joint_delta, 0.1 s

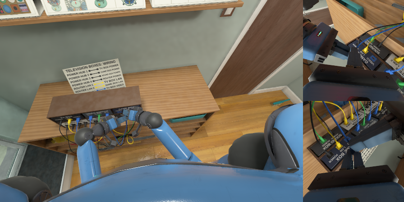R joints -35 -11 125 12 -58 42, 433 78 199, 57 61 -54, -11 71 69, 10. L joints 5 -22 135 45 -79 6, 395 90 201, 50 -65 -57, 12 70 -70, 0. Torso joints 702. Base. Camera 98 -12 833, 52 -9 -85, -17 -99 0

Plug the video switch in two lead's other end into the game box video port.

R503499508512489499490 L520496514502483495533 B500500500
